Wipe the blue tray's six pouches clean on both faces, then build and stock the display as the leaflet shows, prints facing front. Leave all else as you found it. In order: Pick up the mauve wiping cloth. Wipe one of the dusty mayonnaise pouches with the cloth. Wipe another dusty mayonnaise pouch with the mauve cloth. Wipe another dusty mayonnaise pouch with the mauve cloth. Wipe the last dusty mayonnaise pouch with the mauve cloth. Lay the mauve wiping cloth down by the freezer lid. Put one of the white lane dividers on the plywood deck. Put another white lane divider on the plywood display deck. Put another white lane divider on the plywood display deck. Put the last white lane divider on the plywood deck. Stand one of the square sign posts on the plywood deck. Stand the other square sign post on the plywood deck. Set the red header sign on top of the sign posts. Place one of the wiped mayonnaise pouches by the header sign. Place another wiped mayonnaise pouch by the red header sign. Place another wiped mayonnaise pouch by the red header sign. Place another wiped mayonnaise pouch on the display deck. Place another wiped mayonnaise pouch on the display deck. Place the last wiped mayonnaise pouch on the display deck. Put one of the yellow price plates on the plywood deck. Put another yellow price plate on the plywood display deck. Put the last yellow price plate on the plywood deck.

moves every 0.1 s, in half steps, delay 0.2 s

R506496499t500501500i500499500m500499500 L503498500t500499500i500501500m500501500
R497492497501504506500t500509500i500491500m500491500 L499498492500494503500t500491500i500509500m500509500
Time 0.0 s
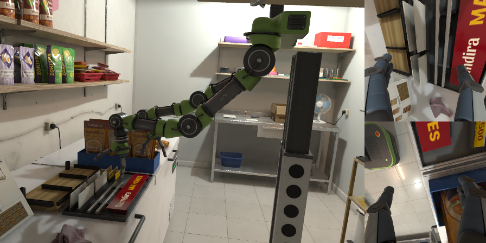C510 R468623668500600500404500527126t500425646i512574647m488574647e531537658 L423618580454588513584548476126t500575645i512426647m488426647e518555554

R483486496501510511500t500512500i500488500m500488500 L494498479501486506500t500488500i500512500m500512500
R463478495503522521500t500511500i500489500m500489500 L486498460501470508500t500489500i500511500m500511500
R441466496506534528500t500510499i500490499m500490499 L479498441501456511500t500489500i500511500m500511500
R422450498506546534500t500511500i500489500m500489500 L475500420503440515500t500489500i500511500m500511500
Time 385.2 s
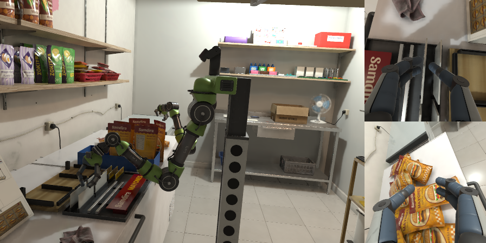C510 R465594836484563576589542483042t500470646i512529647m488529647e521632744 L402633560493582443401500512013t500516646i512486646m488486646e496635597

L503528500
hold
hold
Lt500496500i500503500m500504500
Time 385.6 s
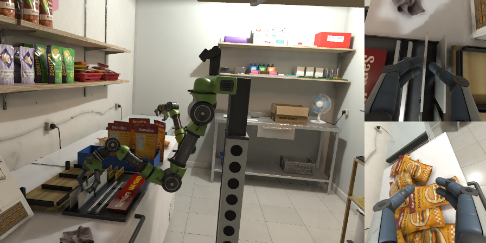C510 R465594836484563576589542483042t500470646i512529647m488529647e521632744 L402639560493582443401500513013t500515645i512486646m488486646e499637597

Lt500495500i500504500
Lm500504500
L503500497t500495500i500504500m500505500
Lt500495500i500504500
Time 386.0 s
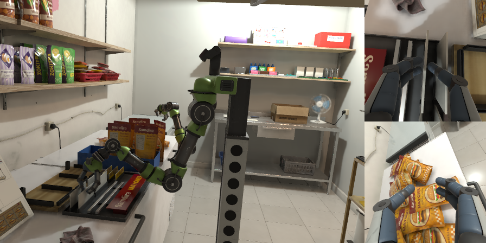C510 R465594836484563576589542483042t500470646i512529647m488529647e521632744 L402640561493582443401500513006t500512645i512488646m488488646e499637598

Lt500495500i500504500m500505500
Lt500499500i500501500m500501500
Lt500492496i500506497m500507497
Lt500484491i500512494m500513494
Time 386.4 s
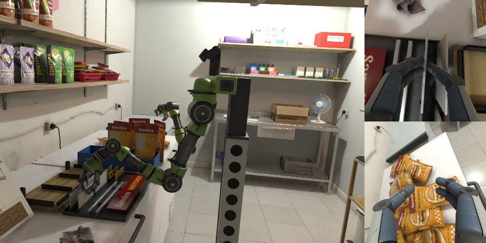C510 R465594836484563576589542483042t500470646i512529647m488529647e521632744 L402640560493582443401500513000t500508646i512491646m488491647e499637597

Lt500479487i500516492m500517491
hold
Lt500480489i500517493m500517492
Li500516492m500517492
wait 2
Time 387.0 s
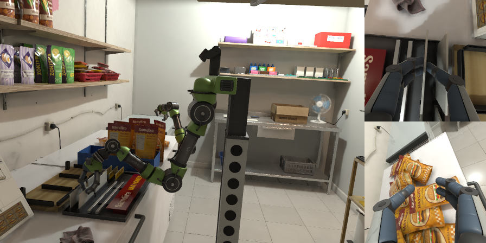C510 R465594836484563576589542483042t500470646i512529647m488529647e521632744 L402640560493582443401500513000t500507644i512491646m488492646e499637597

L500472500
L501444498
L501408498
L498386499500502500500
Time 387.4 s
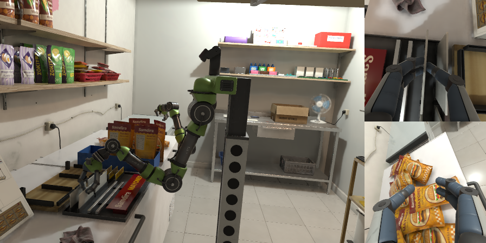C510 R465594836484563576589542483042t500470646i512529647m488529647e521632744 L402638560493582443401500513000t500507645i512492646m488492646e497636597

L488376495500510500500
L475384492500524497500
L453418487500544497500
L436458481499560494500
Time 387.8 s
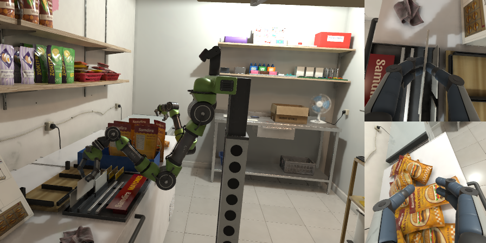C510 R465594836484563576589542483042t500470646i512529647m488529647e521632744 L401620560491582443401500516000t500507644i512492646m488492646e486631596

L423490478499570494500
L418502477499572494500
L415506477500574497500
L415508477500574497500
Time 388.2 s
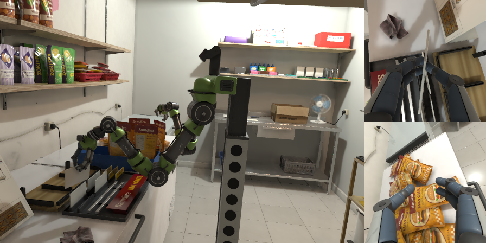C510 R465594836484563576589542483042t500470646i512529647m488529647e521632744 L390613558476582448412504547000t500507644i512492646m488492646e479626589

L417510475501576496500
L417510475499576494500
L417508475499576494500
L415508477501576496500
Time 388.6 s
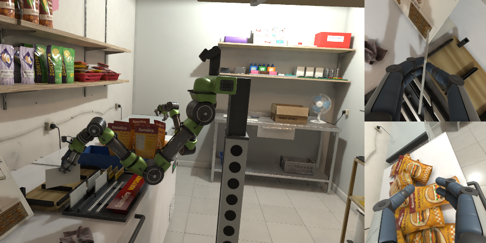C510 R465594836484563576589542483042t500470646i512529647m488529647e521632744 L375614554459583462440507580000t500507644i512492646m488492646e472619581

L414508476501576496500
L417512475500574497500
L430526481500562497500
L447542485500548497500
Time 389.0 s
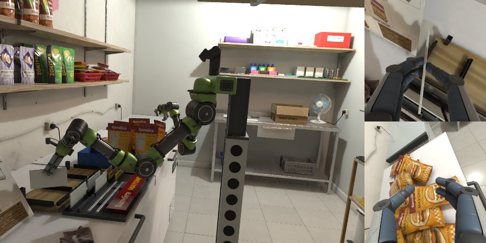C510 R465594836484563576589542483042t500470646i512529647m488529647e521632744 L360617551450585482480508598000t500507644i512492646m488492646e461605572

L469554493500530497500
L487554497500516500500
L498538499
L503520500
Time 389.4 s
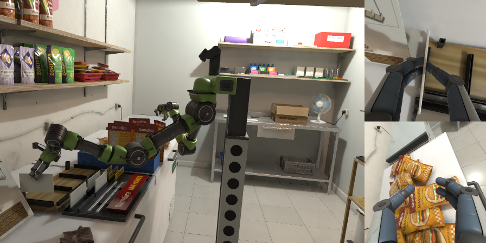C510 R465594836484563576589542483042t500470646i512529647m488529647e521632744 L351624549448586496506509599000t500507644i512492646m488492646e455595567

hold
hold
hold
hold
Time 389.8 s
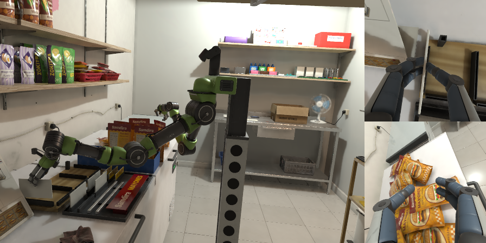C510 R465594836484563576589542483042t500470646i512529647m488529647e521632744 L350628549448585497508509599000t500507644i512492646m488492646e456596567

hold
L502496501
L503496503t500481490i500516492m500518491
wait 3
L503500500503502500500
L503504500506502499500
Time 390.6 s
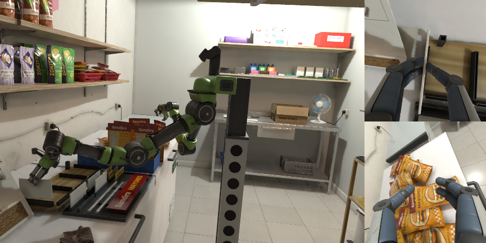C510 R465594836484563576589542483042t500470646i512529647m488529647e521632744 L350627549448585496507509599000t500507645i512492646m488492646e456596568

L503510500506502499500
L503516500
L499516502
L496512502
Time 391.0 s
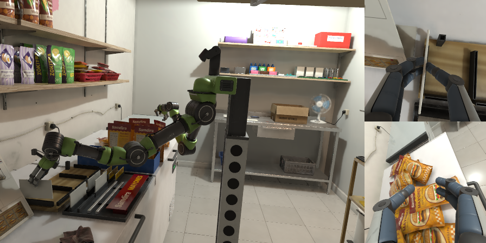C510 R465594836484563576589542483042t500470646i512529647m488529647e521632744 L350629549448586499509506599000t500507645i512492646m488492646e456596567

L497506500500500503500
L503504500502500504500
L507504501501500506500
L508504499502500507500
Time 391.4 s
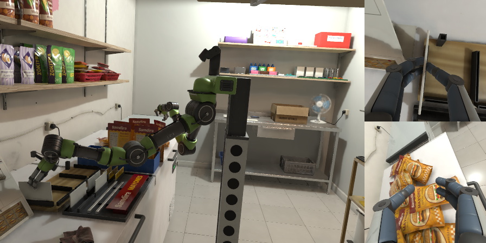C510 R465594836484563576589542483042t500470646i512529647m488529647e521632744 L350631549447585500508505599000t500507645i512492646m488492646e456596567

L508504499501500508500
L508504499
L507506501501500506500
L507506501501500506500
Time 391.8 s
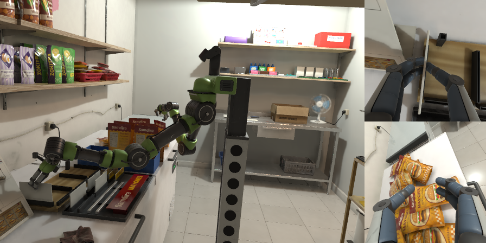C510 R465594836484563576589542483042t500470646i512529647m488529647e521632744 L351632549444583500508505600000t500507645i512492646m488492646e458599567

hold
hold
hold
L503510500
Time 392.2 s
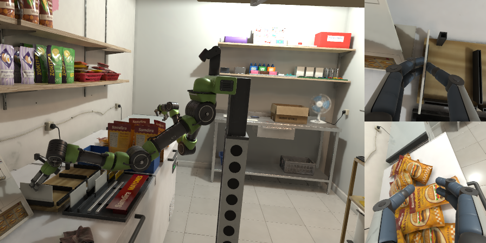C510 R465594836484563576589542483042t500470646i512529647m488529647e521632744 L351633549442582500508505600000t500507645i512492646m488492646e459601567

L503520500t500486493i500513494m500514493
L503522500t500495498i500504498m500505498
Lt500501500i500499500m500499500
Lt500502500i500498500m500498500
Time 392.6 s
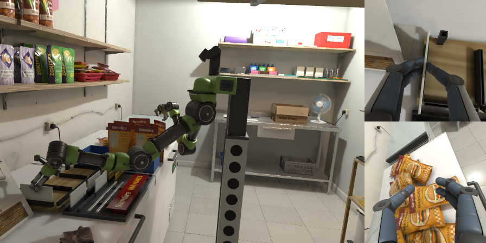C510 R465594836484563576589542483042t500470646i512529647m488529647e521632744 L351636549442582500508505600000t500508645i512492646m488492646e460602568

Lt500503500i500497500m500497500
Lt500504500i500496500m500496500
Lt500506500i500495500m500496500
Li500497500
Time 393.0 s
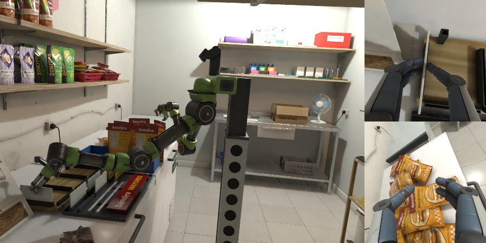C510 R465594836484563576589542483042t500470646i512529647m488529647e521632744 L351637549442582500508505600005t500511645i512488646m488489647e460602568

Lm500498500
hold
hold
hold
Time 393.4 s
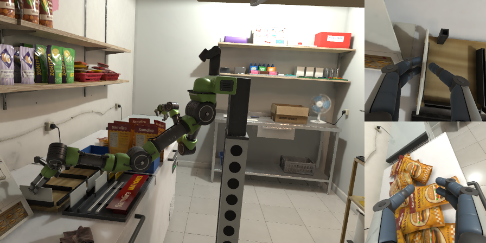C510 R465594836484563576589542483042t500470646i512529647m488529647e521632744 L351636549442582500508505600013t500516645i512485646m488485647e460602568

L503474500
L504448501500496500500
L519430505500482500500
L537430515502464501500
L555450522502446501500
L565472525503434503500
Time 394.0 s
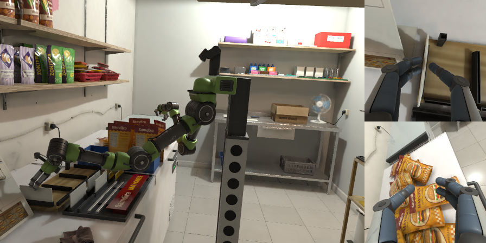C510 R465594836484563576589542483042t500470646i512529647m488529647e521632744 L354628549443582496500505600013t500516645i512485646m488485647e461605569

L569488526503430503500
L569494526503428503500
L569496523502428501500
L569496523502428501500
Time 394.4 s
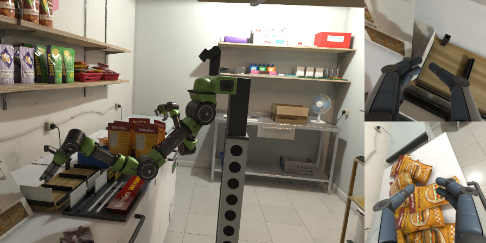C510 R465594836484563576589542483042t500470646i512529647m488529647e521632744 L363624553446581478467504594013t500516645i512485646m488485647e472618578

L569496523502426501500
L569496523502426504500
L568496525502426504500
L566496523502428501500
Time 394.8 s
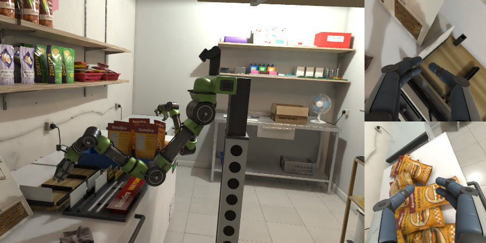C510 R465594836484563576589542483042t500470646i512529647m488529647e521632744 L374624556460582459431503572013t500516645i512485646m488485647e479626587

L567498522502428501500
L566502521502428501500
L556516517502438501500
L544528513502452501500
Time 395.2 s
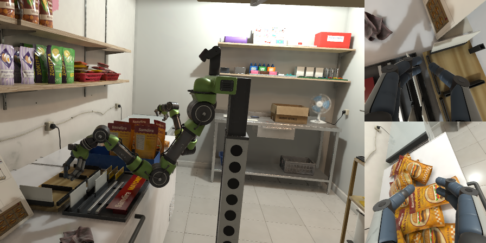C510 R465594836484563576589542483042t500470646i512529647m488529647e521632744 L386624560479582446408501538013t500516645i512485646m488485647e483629594

L528542507500470500500
L516544503
L506534499
hold
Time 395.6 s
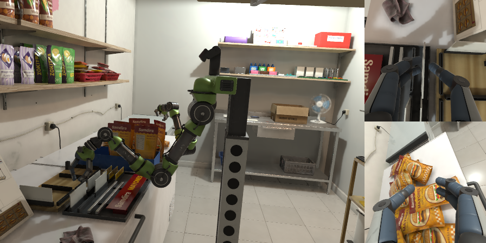C510 R465594836484563576589542483042t500470646i512529647m488529647e521632744 L393628562492582443401500513013t500516645i512485646m488485647e486631597

hold
hold
hold
hold
